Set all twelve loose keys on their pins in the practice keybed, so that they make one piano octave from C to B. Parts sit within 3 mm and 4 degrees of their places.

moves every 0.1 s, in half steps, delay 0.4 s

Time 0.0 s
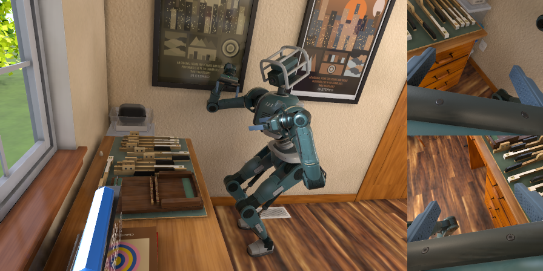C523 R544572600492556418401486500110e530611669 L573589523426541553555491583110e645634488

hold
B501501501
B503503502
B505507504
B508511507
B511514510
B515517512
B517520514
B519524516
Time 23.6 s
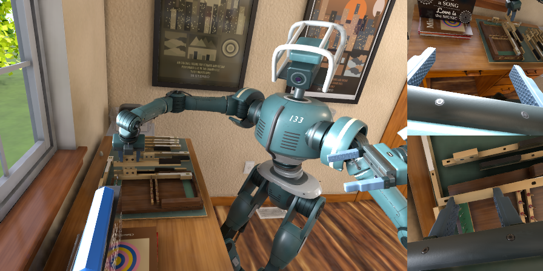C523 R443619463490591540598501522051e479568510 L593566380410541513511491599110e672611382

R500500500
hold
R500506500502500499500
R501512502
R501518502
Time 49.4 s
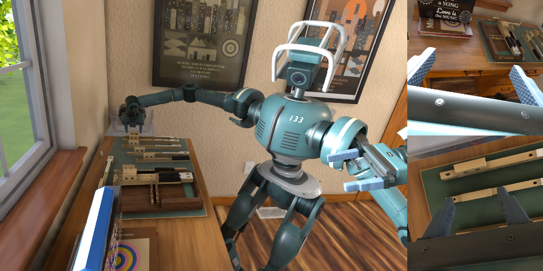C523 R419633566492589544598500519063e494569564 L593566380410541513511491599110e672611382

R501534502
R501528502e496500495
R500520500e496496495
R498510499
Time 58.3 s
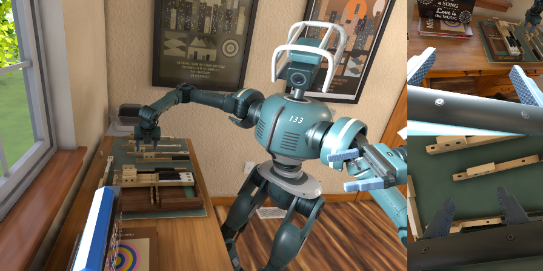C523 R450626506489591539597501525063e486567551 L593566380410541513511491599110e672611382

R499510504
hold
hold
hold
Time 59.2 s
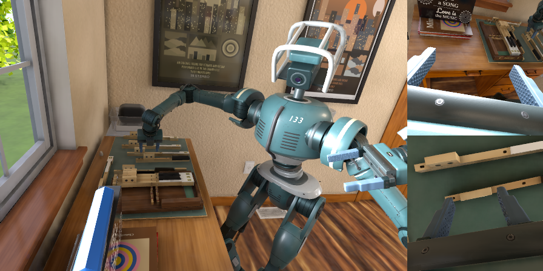C523 R451634516490592539597500525063e491569560 L593566380410541513511491599110e672611382

R500528500e496498495
R500520500
R499512498
hold
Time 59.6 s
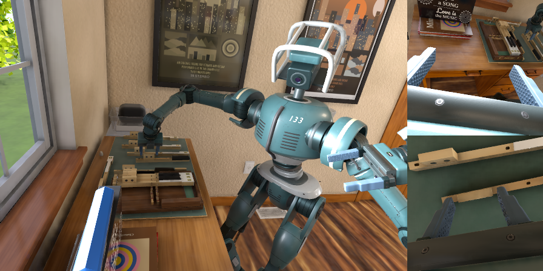C523 R451639516489592538597501526063e491570560 L593566380410541513511491599110e672611382

hold
R500500500500500500477
hold
hold
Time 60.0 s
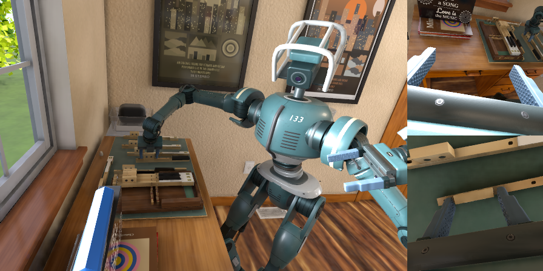C523 R451643516489592537597501526063e490570559 L593566380410541513511491599110e672611383

hold
hold
hold
hold
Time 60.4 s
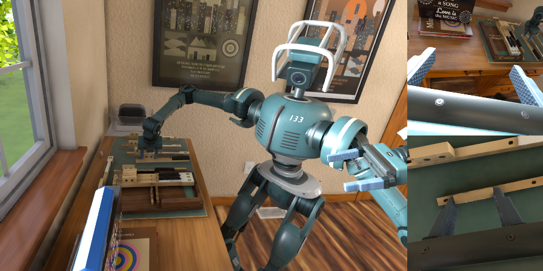C523 R451643516489592537597501526052e490570559 L593566380410541513511491599110e672611383

hold
R500488500
R500472500
R499446498
R498428494
R498416478
R497416459
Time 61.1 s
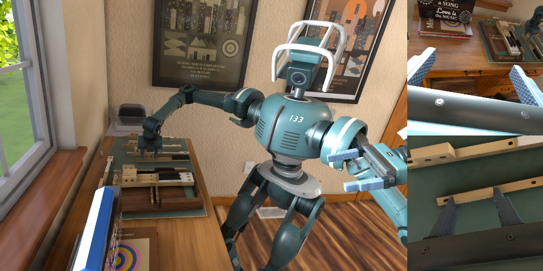C523 R451641516489592537597501526051e490570559 L593566380410541513511491599110e672611383

R497430435
R494452419500502500500
R494476402e465484416
R494492396
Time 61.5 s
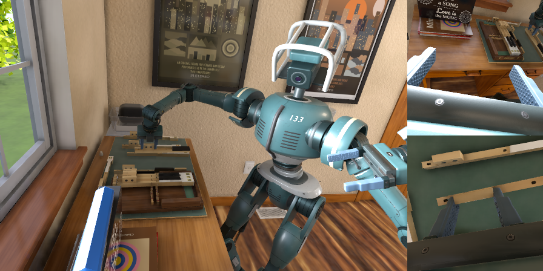C523 R450626513489592537597502526051e491568560 L593566380410541513511491599110e672611383

R495498391
R495500391500502500500
R493502392
R493502392
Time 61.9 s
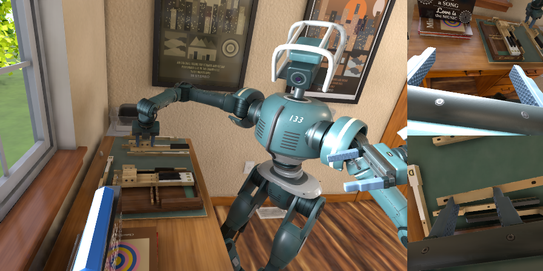C523 R449618495489592537597501525051e484565547 L593566380410541513511491599110e672611382

R494500394
R494502396
R496508408498502501500
R496512426
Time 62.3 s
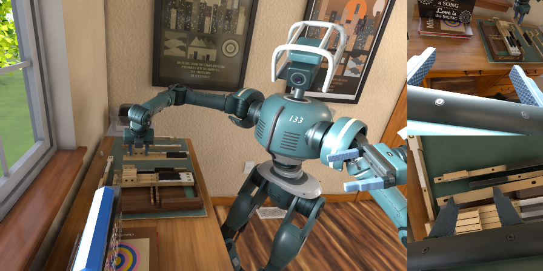C523 R448618473490592537597501524051e479564526 L593566380410541513511491599110e672611382

R497512451
R498510469
hold
R499500496
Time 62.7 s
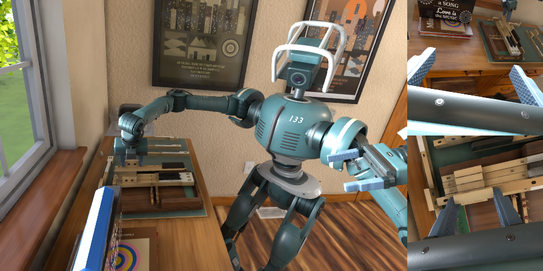C523 R447619452491592537597501523051e480565504 L593566380410541513511491599110e672611382

hold
hold
R500506500
R499512502
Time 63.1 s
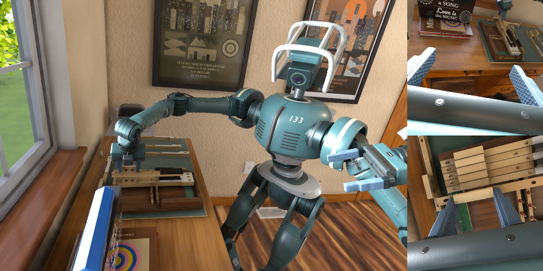C523 R447620447490593537597501523051e483566495 L593566380410541513511491599110e672611382

R499520502
R499522502
R501522502
R501520502
R500518500
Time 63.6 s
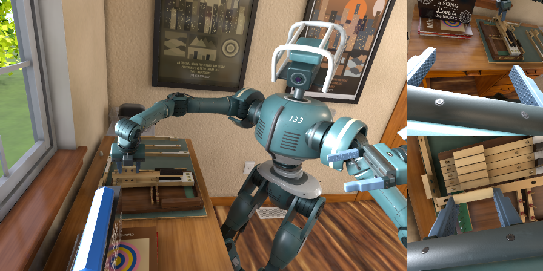C523 R447622447490593537597501523051e483567495 L593566380410541513511491599110e672611382

R500518500
R500522500
R500526500
R499526498
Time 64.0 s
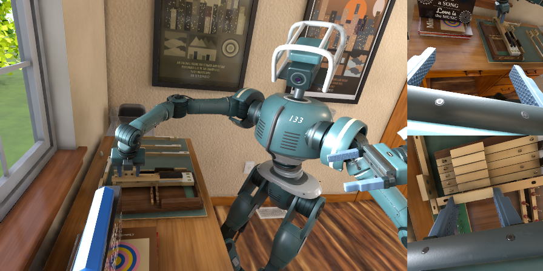C523 R447626447490593537597501523051e483569495 L593566380410541513511491599110e672611382

R499522498
R502518499
R502512499
hold
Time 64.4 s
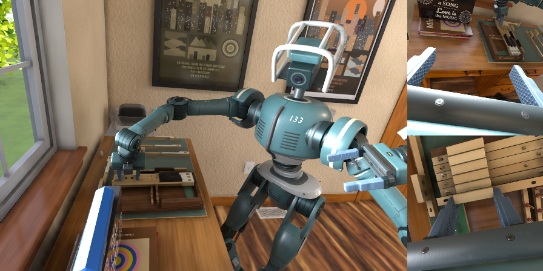C523 R446631447490592537597501523051e483571495 L593566380410541513511491599110e672611382

hold
hold
R499500498500500500512
hold
